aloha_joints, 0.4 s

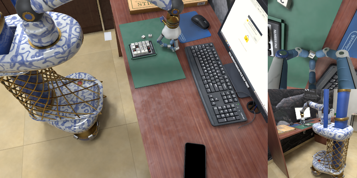R joints -3 66 -11 56 11 59 -2, 675 -18 764, 0 0 -100, 100 -9 0, 22, tips 0 -19 132, 16 10 132, -17 9 132. Torso joints 485. Base. Camera 484 -822 1672, -1 52 -85, 100 -5 -4
[-0.059, 1.146, -0.188, 0.980, 0.196, 1.034, -0.031, 0.15, 0.000, -0.019, 0.132, 0.016, 0.010, 0.132, -0.017, 0.009, 0.132, 0.485, 0.000, 0.000, 0.000]

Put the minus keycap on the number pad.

[-0.059, 1.152, -0.187, 0.978, 0.196, 1.030, -0.031, 0.12, 0.000, -0.015, 0.132, 0.013, 0.008, 0.132, -0.014, 0.008, 0.132, 0.485, 0.000, 0.000, 0.000]
